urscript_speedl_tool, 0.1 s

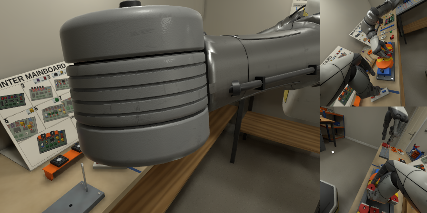R 0 457 769, 26 95 -18, -56 -1 -83, 12, tips 15 29 135, 17 66 135, 7 49 68, -11 46 61. L -89 350 606, 0 100 0, 7 0 -100, 21, tips 14 -25 134, 17 -77 136, 7 -47 80, -11 -44 71. Base. Camera 533, 0 45 89, 100 0 0

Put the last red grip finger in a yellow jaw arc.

speedl(in_tool([0.007, -0.002, -0.019, 0.00, 0.00, 0.00]), a=5) # right
rq_move(201) # right
set_thumb([0.000, 0.000, 0.000]) # right
set_index([-0.001, 0.015, -0.001]) # right
set_middle([0.000, -0.010, 0.020]) # right
set_ring([0.000, 0.000, 0.030]) # right
speedl(in_tool([0.000, 0.000, 0.000, 0.00, 0.00, 0.00]), a=5) # left
rq_move(203) # left
set_thumb([0.000, 0.000, 0.000]) # left
set_index([0.000, 0.000, 0.000]) # left
set_middle([0.000, 0.000, 0.000]) # left
set_ring([0.000, 0.000, 0.000]) # left
set_base([0.000, 0.000, 0.00])
